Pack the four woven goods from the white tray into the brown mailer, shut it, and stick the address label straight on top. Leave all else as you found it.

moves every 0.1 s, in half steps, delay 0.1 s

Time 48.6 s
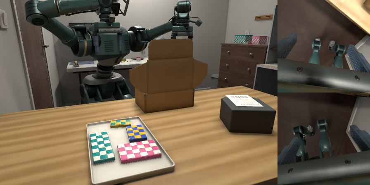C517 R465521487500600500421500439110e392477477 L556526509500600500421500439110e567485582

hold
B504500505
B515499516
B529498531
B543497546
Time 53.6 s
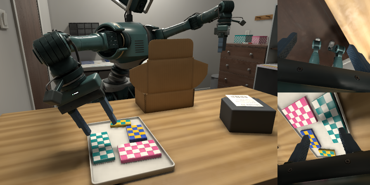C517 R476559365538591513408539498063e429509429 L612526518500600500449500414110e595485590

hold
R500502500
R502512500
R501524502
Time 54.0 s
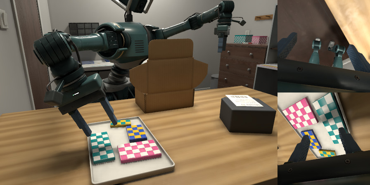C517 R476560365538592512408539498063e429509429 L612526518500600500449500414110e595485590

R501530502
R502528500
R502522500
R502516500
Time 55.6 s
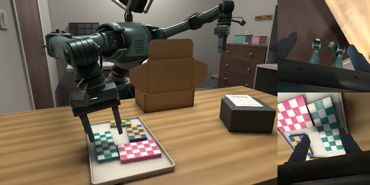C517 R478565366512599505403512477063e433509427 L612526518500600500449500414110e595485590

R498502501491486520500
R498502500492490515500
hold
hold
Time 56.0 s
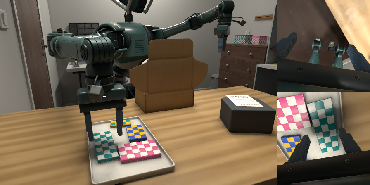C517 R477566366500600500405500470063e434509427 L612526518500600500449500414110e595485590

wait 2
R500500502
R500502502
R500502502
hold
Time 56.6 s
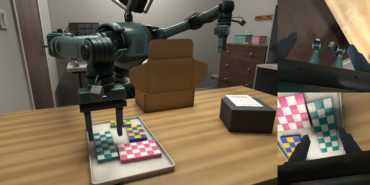C517 R477566366500600500405500470063e433509427 L612526518500600500449500414110e595485590

hold
hold
R500508502
R499518504
R499522504
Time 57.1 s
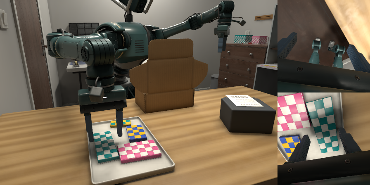C517 R477568367500600500405500470063e433509427 L612526518500600500449500414110e595485590

R500520502
R500520500
R502518500
hold
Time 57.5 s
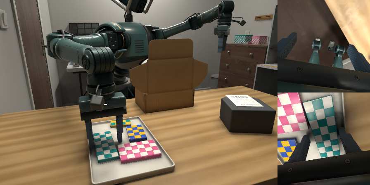C517 R477572367500600500405500470063e433510427 L612526518500600500449500414110e595485590

R500502500
hold
R498500500500500500489
hold
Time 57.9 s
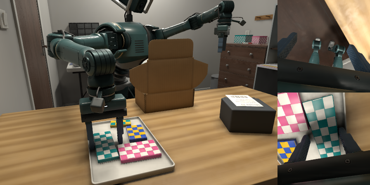C517 R477572367500600500405500470058e433510427 L612526518500600500449500414110e595485590

hold
hold
R500500498500500500492
R499500498
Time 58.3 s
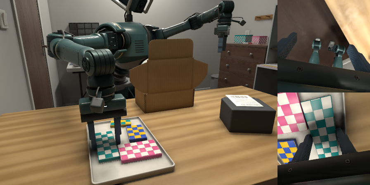C517 R477572367500600500405500470050e433510427 L612526518500600500449500414110e595485590

hold
hold
R500500500500500500491
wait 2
R500478502
R499454504500502500500
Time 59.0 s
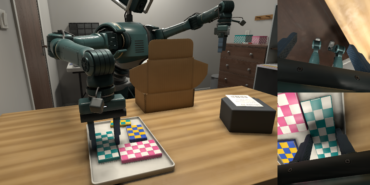C517 R477572367500600500405500470050e433510427 L612526518500600500449500414110e595485590

R498430518500508500500
R495422538500516500500
R491436560502526500500
R487462577502534500500e450512529
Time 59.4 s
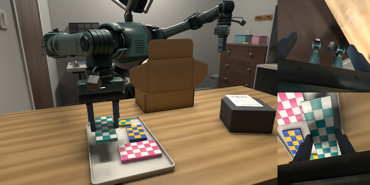C517 R476557372500600499402500478050e426509430 L612526518500600500449500414110e595485590

R487480585502538500500e447520532 Le500504500
R488484590502538499500
R488486590502538499500
R486488587502540500500
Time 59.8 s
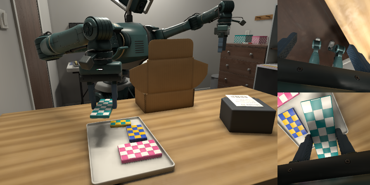C517 R473552391500600499400500505050e415513438 L612526518500600500449500414110e595485590

R488486588502540499500
R488486588502538499500
R490486588504538499500e465498534
R493488587504538499500e467482533
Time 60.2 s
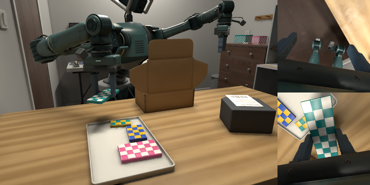C517 R471549409500600499406500534050e407515445 L612526518500600500449500414110e595485590

R500490584502538499500e472472530
R511490581502538500500e483474518 Le500502500
R529492575504540501500
R547496567504538499500
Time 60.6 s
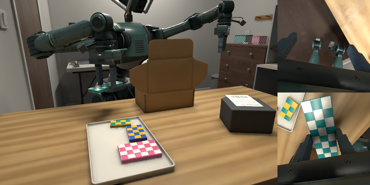C517 R472546427500600499419500559050e404510449 L612526518500600500449500414110e595485590

R570498559502538499500
R586500550502536500500
R598504539502534500500
R601506531500532498500
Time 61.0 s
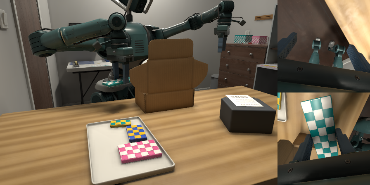C517 R488546438499600500438500579050e418508435 L612526518500600500449500414110e595485590

R604506528500530498500
R605506526500530498500
R603506526500530500500e615498459 Le500500502
R595506526500528500500
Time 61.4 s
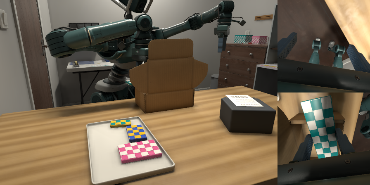C517 R510548444500600500457500590050e443508423 L612526518500600500449500414110e595485590

R576504519500522500500
R552504513500514498500
R527502507500508498500
hold
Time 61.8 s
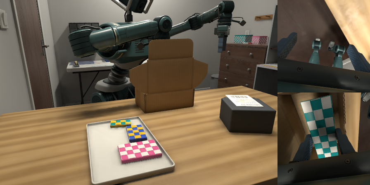C517 R525549447500600500470500596050e457508421 L612526518500600500449500414110e595485590

hold
hold
hold
hold
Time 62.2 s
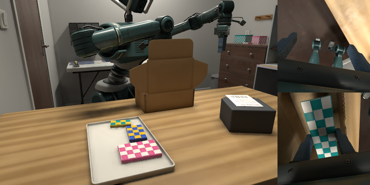C517 R525549448500600500471500596050e457508421 L612526518500600500449500414110e595485590

R499498498
hold
R500498500
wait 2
R502516499
R504536499
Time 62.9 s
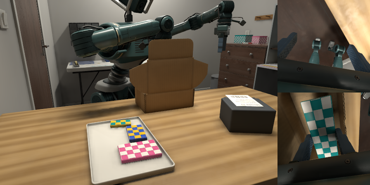C517 R525549447500600500471500596050e457508421 L612526518500600500449500414110e595485590

R504560499
R502574499
R500576500
R500570500
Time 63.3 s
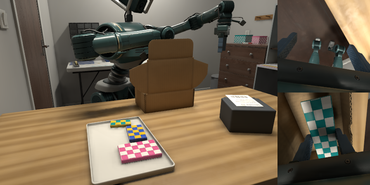C517 R526562447500600500471500596050e456513421 L612526518500600500449500414110e595485590

R500552500
R500532500500500500510
R500514500
R500504500500500500504
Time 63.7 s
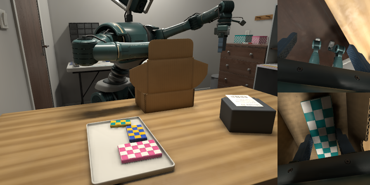C517 R525572447499600500471500596057e456515421 L612526518500600500449500414110e595485590

hold
hold
hold
R500478500
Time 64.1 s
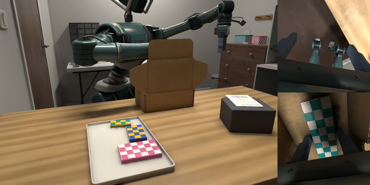C517 R525572447500600500471500596056e456515421 L612526518500600500449500414110e595485590

R500454500
R500428502e504476499
R498410501e502468499 Le500496500
R482406498
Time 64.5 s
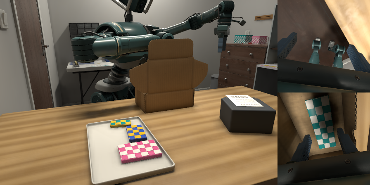C517 R525558447500600500471500596056e456511421 L612526518500600500449500414110e595484590

R461416492500500500503
R432446483
R409476477
R399494475500502500500
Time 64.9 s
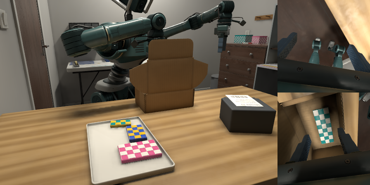C517 R512545444500600500471500596059e442507424 L612526518500600500449500414110e595484590

R398500472500502500504
R399504467
R405504458500500502503e401508560
R422508441500502502500e425510553
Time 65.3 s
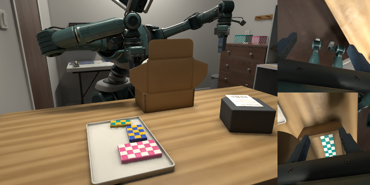C517 R490546438500600500472500596066e418508436 L612526518500600500449500414110e595485590

R439512423e447508540
R466514407
R492516399498502500503
R515518399
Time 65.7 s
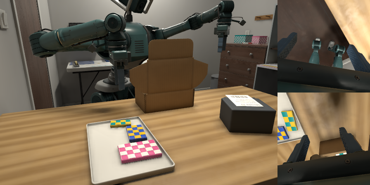C517 R482548419501600500473500596069e412509440 L612526518500600500449500414110e595485590

R528518398500502502500
R531518399
R533518399498502500500
R533518399
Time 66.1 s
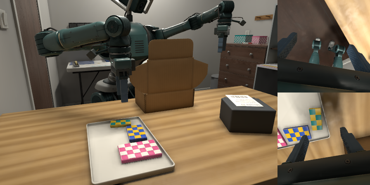C517 R487552398500600501475499597069e422509432 L612526518500600500449500414110e595485590

R535518400498502501504
R535520400
R535518400498500500504
R535518402496502499500e587500472 Le500500498
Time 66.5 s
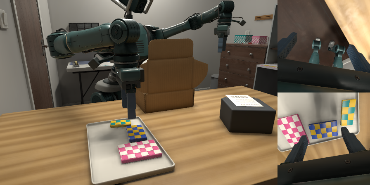C517 R493556376500600501475499597074e438510425 L612526518500600500449500414110e595485590

R533516407
R527510424
R521508450
R513504472
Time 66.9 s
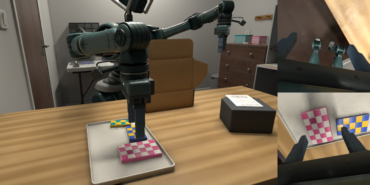C517 R498559360500600501476499597074e455510421 L612526518500600500449500414110e595485590

hold
hold
hold
hold
hold
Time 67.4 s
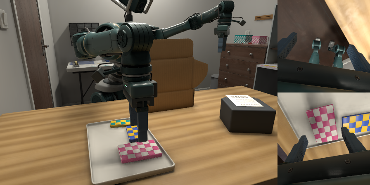C517 R499559359500600500476500597074e457510421 L612526518500600500449500414110e595485590

R502500500
hold
R502502500
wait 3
R500518500
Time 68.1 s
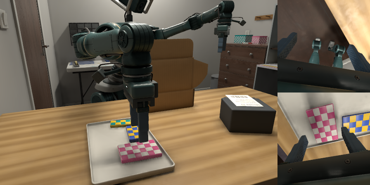C517 R499559359500600500476500597074e457510421 L612526518500600500449500414110e595485590

R500538500
R500548498
R500544498
R500536500500498500500
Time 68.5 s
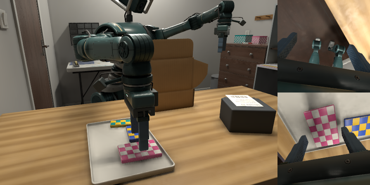C517 R499567359500600500476500597074e458513421 L612526518500600500449500414110e595485590

R500530500
R500518500
hold
hold
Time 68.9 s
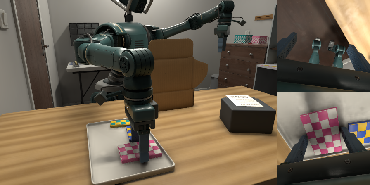C517 R499572359500600500476500597074e458514421 L612526518500600500449500414110e595485590

R500498500500500500493
hold
hold
hold
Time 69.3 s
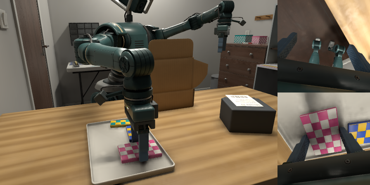C517 R499572359500600500476500597067e458514421 L612526518500600500449500414110e595485590

R500500500500500500494
hold
R500500500500500500492
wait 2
R500480500
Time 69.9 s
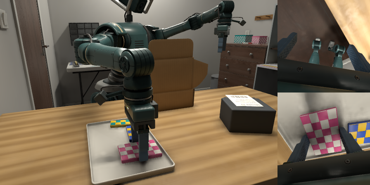C517 R499572359500600500476500597066e458514421 L612526518500600500449500414110e595485590

R500458502
R494434515
R488426532
R475440558
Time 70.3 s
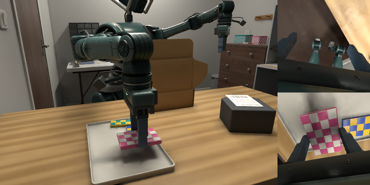C517 R498560362500600499476501597066e453510421 L612526518500600500449500414110e595485590

R468462581
R464478594
R464486596502498499500
R463488598
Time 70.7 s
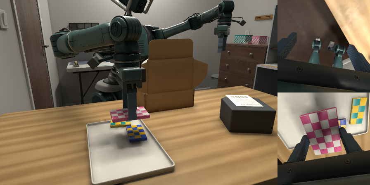C517 R491553381500600498475501597066e433509427 L612526518500600500449500414110e595485590

R464488596
R464488596504500501500
R464490596
R464490596502498500500e440502541
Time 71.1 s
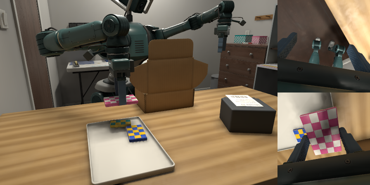C517 R483550401500600499475501597066e418508435 L612526518500600500449500414110e595485590

R464488596e442508543
R464488596
R464488596
R469488599504498501500
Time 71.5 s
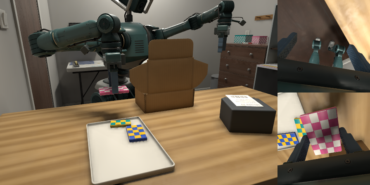C517 R475548421500600499474501597066e406509446 L612526518500600500449500414110e595485590

R480488598
R506490592e488490514 Le500500498
R537494583502498499500
R569498563
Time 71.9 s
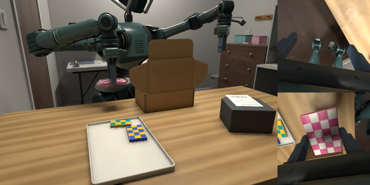C517 R476546441500600499473501596066e404508448 L612526518500600500449500414110e595485590

R592502537
R601506517
R601506507502498500500
R602506503
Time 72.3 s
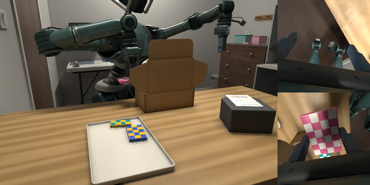C517 R497546446499600500472500596066e426508431 L612526518500600500449500414110e595485590

R604506503
R600506502e608502465 Le500500498
R592504502
R572502499
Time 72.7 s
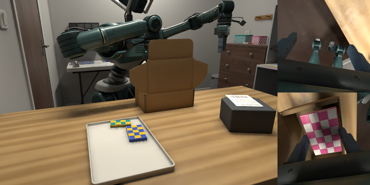C517 R518548446499600500471500596066e450509422 L612526518500600500449500414110e595485590

R549504500
R525502500
hold
hold
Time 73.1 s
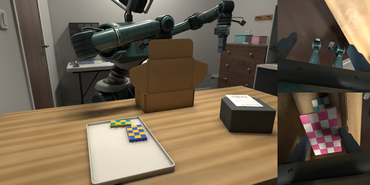C517 R525548446500600500471500596066e457509421 L612526518500600500449500414110e595485590

hold
hold
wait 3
R499514498
R500532498
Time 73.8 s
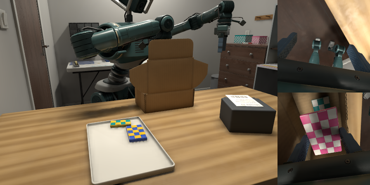C517 R525549446500600500471500596066e456510421 L612526518500600500449500414110e595485590

R500554498
R500566500
R500568500
R500560500
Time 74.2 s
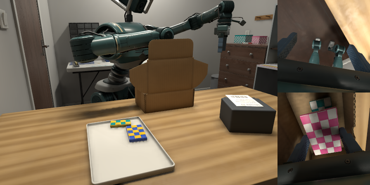C517 R525562446500600500471500596066e455513421 L612526518500600500449500414110e595485590

R500544500
R500528500500500500510
hold
R500504500500500500507
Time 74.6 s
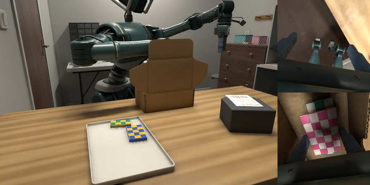C517 R525569446499600500471500596075e455515421 L612526518500600500449500414110e595485590

hold
hold
hold
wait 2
R500478500
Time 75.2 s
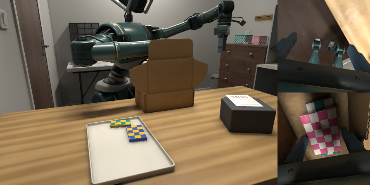C517 R525569446500600500471500596073e455516421 L612526518500600500449500414110e595485590

R500452500
R498424501
R491410502
R467414502
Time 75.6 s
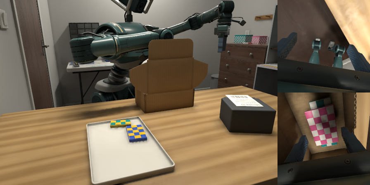C517 R524554446500600500471500596073e455512421 L612526518500600500449500414110e595485590

R438432499500500500503
R412462499500502500500
R400488498500502500504
R393500498
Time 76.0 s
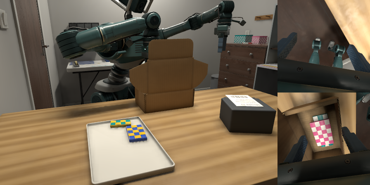C517 R507545446500600500472500596078e438509425 L612526518500600500449500414110e595485590

R392502496500502500503
R392502494e379498573
R394504488500502502503e386506585
R407508467500504502500e407508584
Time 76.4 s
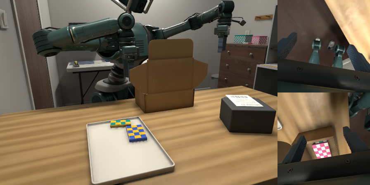C517 R484545445501600500473501596084e411508441 L612526518500600500449500414110e595485590

R426514442e433504570
R465518419502504500500e477500527
R505520404500504500504
R533522399500504502500
